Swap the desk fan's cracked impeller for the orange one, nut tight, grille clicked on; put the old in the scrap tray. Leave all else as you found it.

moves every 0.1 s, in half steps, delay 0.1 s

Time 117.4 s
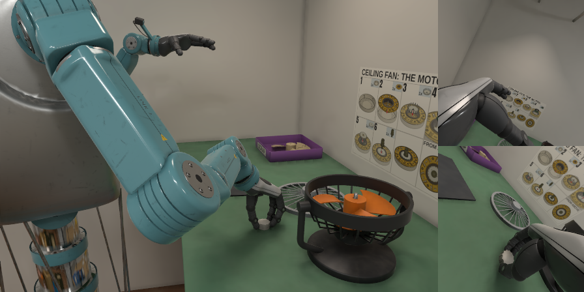C517 R519604423500600500591500541025t515527624i524566625m507566625e478546343 L477500501561526425420519443096t515512623i521394624m504394625e380547524

Ri499492498m500491497
hold
Rt501515496m500492497
R500496502t500514497i499494499m500493498
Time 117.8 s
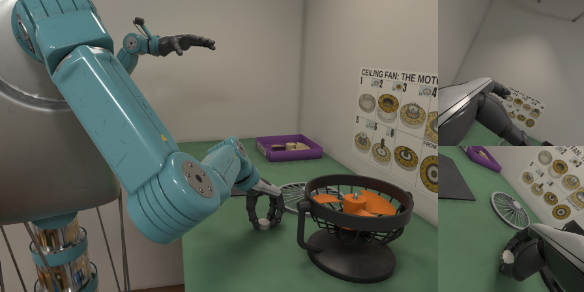C517 R519604423500600500591500541024t515527624i524566625m506565625e478546343 L477500501561526425420519443096t515512623i521394624m504394625e380547524

R500472500t500513497
R500444500t500512497m500494498
R500426500t501510498i499495499e523474490
R500422500t501509498i499496499m500495498e525472492
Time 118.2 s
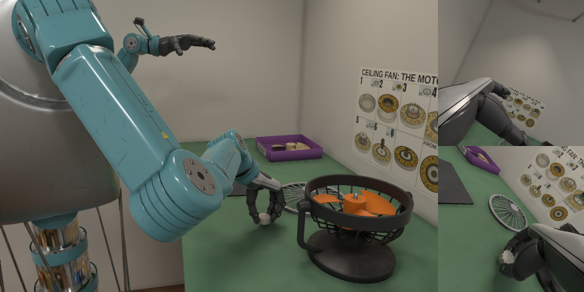C517 R519598423500600500591500541024t515527624i524566625m507566626e479544342 L477500501561526425420519443096t515512623i521394624m504394625e380547524

R500422500t501508498
R500422500
R500420500t500508498
R500420500m500496499
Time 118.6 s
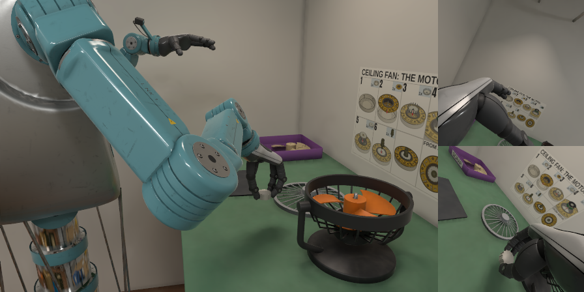C517 R519581423500600500591500541025t515526624i524566625m507566625e484539341 L477500501561526425420519443096t515512623i521394624m504394625e379547524

R502420500t500509498m500495499
R506422497t501510498
R524432484500508500500
R548446468500518500500t501509498
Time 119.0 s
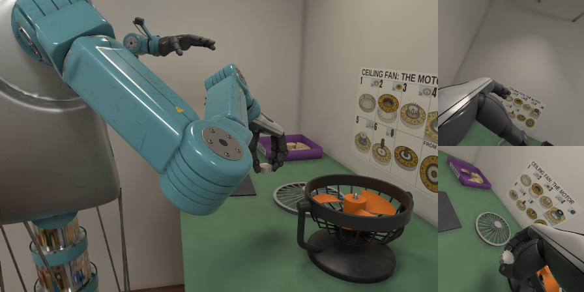C517 R520564423500600500591500541025t515526624i524566625m507566626e489535342 L477500501561526425420519442096t515512623i521394624m504394625e379547524

R570472454500526500500e514470484
R582496444500532500500t501508498i499497499m499496498
R586506440500534500500
R586508440500532500500t500507498
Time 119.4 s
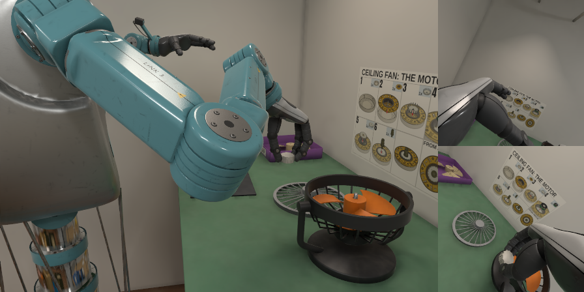C517 R533557414500600500597500525025t515526624i524566625m507566626e492529339 L477500501561526425420519442096t515512623i521394624m504394625e380547524

R586508440500532500500t500510498i500495499m500495498
R586508442500532498500t501513497i499494498m500493498
R577506447500530498500t501515496i499493498
R564508457500524498500
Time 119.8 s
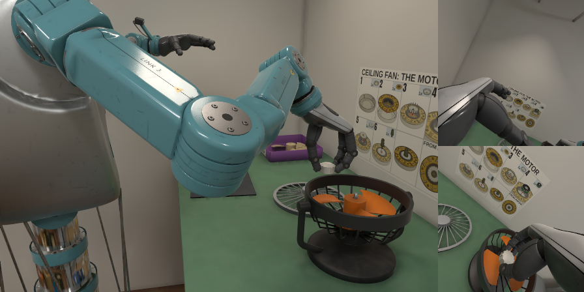C517 R551559402500600500600500502024t515527624i524566625m506566625e492527338 L477500501561526425420519442096t515512623i521394624m504394625e380547524

R542514473500516500500t501514496
R524518484498504500500t501513497
R509514492498472498500
R502506498500438498500
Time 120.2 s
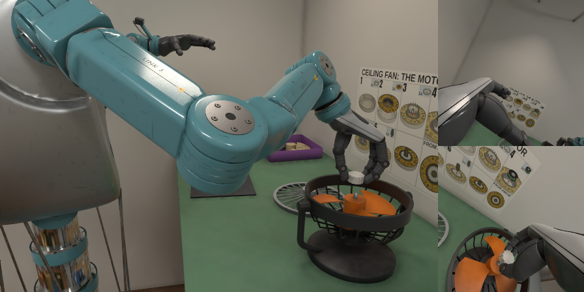C517 R561562395499600500599501490024t515527624i524566625m506566626e493527339 L477500501561526425420519442096t515512623i521394624m504394625e380547524

R498500500502412500500
R498500500500400500500t501511498i499495499m500494498e493452455
R500500500500400500500
R502498500502404500500
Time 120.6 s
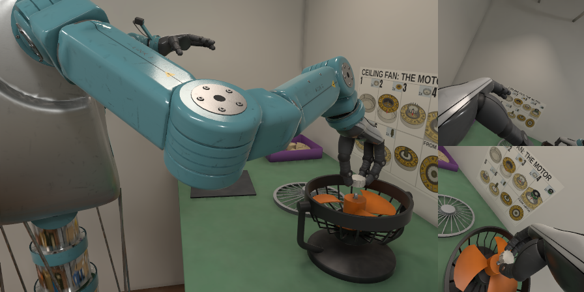C517 R561563395499600499593501536024t515527624i524566625m506565626e491520330 L477500501561526425420519443096t515512623i521394624m504394625e380547524

R502498500502406502500t500510498m500495498
R502498500502404500500t500509498i500496499
R500500502500402500500t500507498i500497499m500496498
R500500502500396500500t500506498
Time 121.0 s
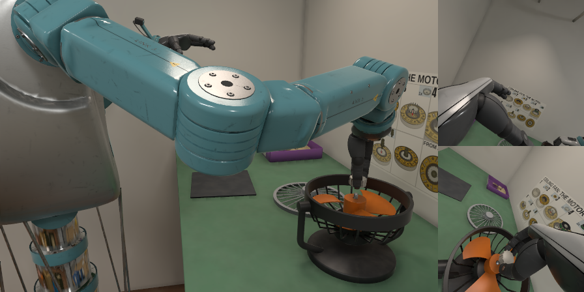C517 R561563394500600499540501592024t515526624i524566625m506565625e494518334 L477500501561526425420519442096t515512623i521394624m504394625e379547524

R498500502500398500500m500497499
R498498502500422500500t501510498i499496499m500496499
R498502500500450500500t501515497i499494499m500493498
R498516498498476500500t501517496i499493498m500492497
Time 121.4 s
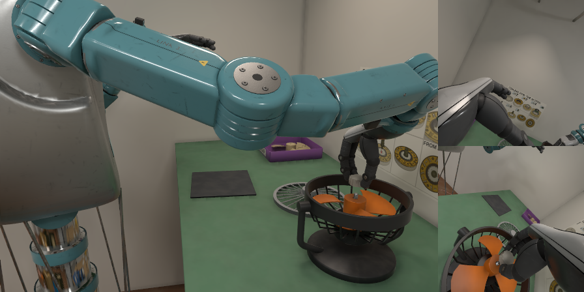C517 R561563395500600501474499597025t514526624i524565625m506566625e504516352 L477500501561526425420519442096t515512623i521394624m504394625e380547524

R500524500t501515496
R502516500t501514496
R500506500t501512497i499494499m500493498
Rt501511498
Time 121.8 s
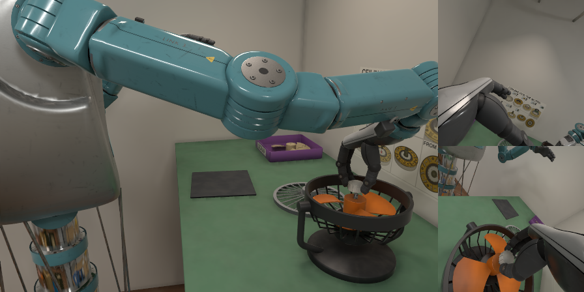C517 R561566395500600500464500593024t514527624i524565625m506566625e506516357 L477500501561526425420519442096t515512623i521394624m504394625e380547524

Rm500494498
Rt501510498i499495499
Rt501508498i499497499m500496499
Rt501506499m500497499
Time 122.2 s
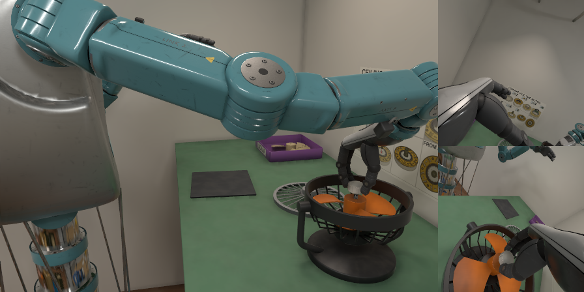C517 R561566395500600500464500593024t514526625i524565625m507565626e505516357 L477500501561526425420519443096t515512623i521394624m504394625e380547524

Rt501504499i499498499
Rm500497499
hold
Rt500508498i500497499m500496499
